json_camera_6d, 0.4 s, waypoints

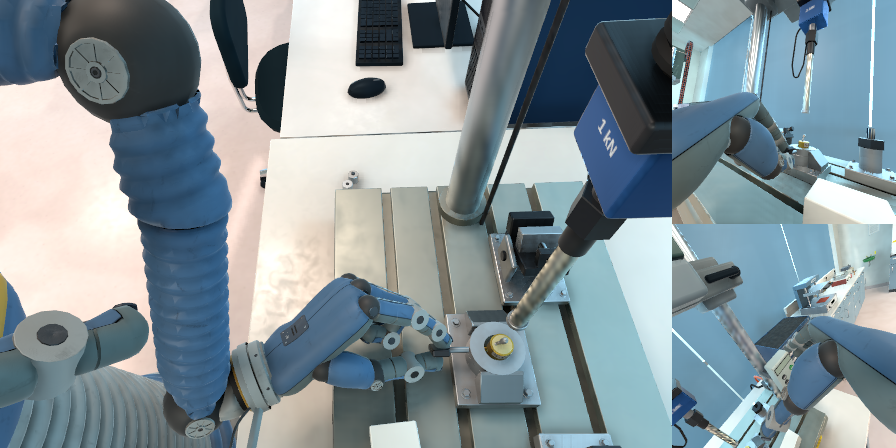R -86 125 179, 81 7 58, 34 75 -57, 154, tips 26 -17 196, 37 167 199, 7 168 200, -22 168 194. L 129 166 619, 91 24 34, -32 93 20, 0, tips 30 -57 198, 30 -89 198, 11 -72 102, -19 -69 90. Camera 768, -6 -54 -84
{"right": {"position": [-0.086, 0.125, 0.179], "rotation": [0.478, -0.663, -0.576, 0.345, 0.745, -0.571], "gripper": 0.154, "thumb": [0.026, -0.017, 0.196], "index": [0.037, 0.167, 0.199], "middle": [0.007, 0.168, 0.200], "ring": [-0.022, 0.168, 0.194]}, "left": {"position": [0.129, 0.166, 0.619], "rotation": [0.266, 0.289, -0.920, -0.316, 0.928, 0.200], "gripper": 0.000, "thumb": [0.030, -0.057, 0.198], "index": [0.030, -0.089, 0.198], "middle": [0.011, -0.072, 0.102], "ring": [-0.019, -0.069, 0.090]}}

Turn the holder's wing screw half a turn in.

{"right": {"position": [-0.087, 0.126, 0.179], "rotation": [0.477, -0.663, -0.577, 0.346, 0.745, -0.570], "gripper": 0.154, "thumb": [0.026, -0.017, 0.196], "index": [0.037, 0.167, 0.199], "middle": [0.007, 0.168, 0.200], "ring": [-0.022, 0.168, 0.194]}, "left": {"position": [0.130, 0.165, 0.614], "rotation": [-0.055, 0.893, -0.447, -0.409, 0.388, 0.826], "gripper": 0.000, "thumb": [0.027, -0.077, 0.190], "index": [0.033, -0.074, 0.193], "middle": [0.011, -0.072, 0.102], "ring": [-0.019, -0.069, 0.090]}}
